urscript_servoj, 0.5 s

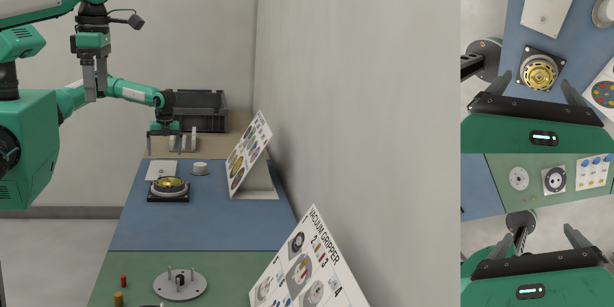R joints 4 138 26 99 -36 104 -154, 392 -367 549, 0 0 -100, 0 -100 0, 110. L joints 110 77 -109 118 -85 88 -39, 469 409 162, -1 -1 -100, 99 17 -1, 106. Torso joints 640. Base. Camera 614 -1372 743, 6 95 -31, 100 -5 3
servoj([0.0753, 2.4016, 0.4529, 1.7256, -0.6291, 1.8163, -2.6897]) # right
rq_move(0) # right
servoj([1.9245, 1.3371, -1.9097, 2.0633, -1.4871, 1.5433, -0.6872]) # left
rq_move(9) # left
set_torso([0.640])
set_base([0.000, 0.000, 0.0000])

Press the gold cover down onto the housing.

servoj([0.0768, 2.4025, 0.4538, 1.7241, -0.6276, 1.8188, -2.6897]) # right
servoj([1.7958, 1.0937, -1.9724, 2.0136, -1.5657, 1.3529, -0.2377]) # left
rq_move(37) # left
set_torso([0.639])
set_base([0.000, 0.000, 0.0003])
